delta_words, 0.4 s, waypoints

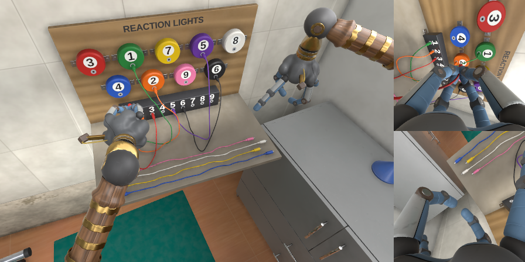R 356 587 662, 0 100 0, -49 0 87, 19, tips 0 -20 163, 146 0 157, 0 19 163, -146 0 157. L -198 564 547, -16 32 93, -72 -69 11, 1, tips 0 10 179, 10 0 180, 0 -11 180, -11 0 180. Base. Camera 821, 3 77 64, 100 -4 0

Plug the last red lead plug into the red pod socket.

R right 0 close 1t500500500i500500501m500500500r500500501 L left 83 up 18 near 3 tipaway 8 ccw 9 tipleft 1 close 1t500490494i486500492m500515492r514500492 B500500500
